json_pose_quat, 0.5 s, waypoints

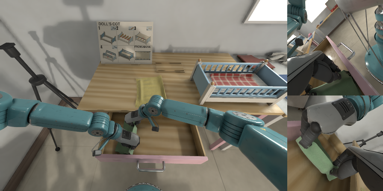R 459 54 738, 14 0 -99, 2 100 0, 0, tips 13 38 124, 21 48 125, 6 50 126. L 342 56 739, 0 0 -100, 2 100 0, 0, tips 14 -37 125, 22 -49 125, 4 -47 125. Base. Head 0 49. Camera 165 0 1312, 66 0 -75, 0 -100 0
{"right": {"position": [0.459, 0.054, 0.738], "rotation": [0.071, 0.010, 0.997, -0.001], "gripper": 0.000, "thumb": [0.013, 0.038, 0.124], "index": [0.021, 0.048, 0.125], "middle": [0.006, 0.050, 0.126]}, "left": {"position": [0.342, 0.056, 0.739], "rotation": [0.001, -0.008, -1.000, 0.001], "gripper": 0.000, "thumb": [0.014, -0.037, 0.125], "index": [0.022, -0.049, 0.125], "middle": [0.004, -0.047, 0.125]}, "base": [0.000, 0.000, 0.000], "head": [-0.001, 0.849]}

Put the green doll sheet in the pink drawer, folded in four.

{"right": {"position": [0.463, 0.029, 0.719], "rotation": [0.071, 0.010, 0.997, -0.002], "thumb": [0.019, 0.068, 0.111], "index": [0.019, 0.028, 0.115], "middle": [0.005, 0.038, 0.120]}, "left": {"position": [0.344, 0.032, 0.719], "rotation": [0.000, -0.007, -1.000, 0.001], "thumb": [0.020, -0.076, 0.105], "index": [0.017, -0.024, 0.111], "middle": [0.005, -0.036, 0.118]}}
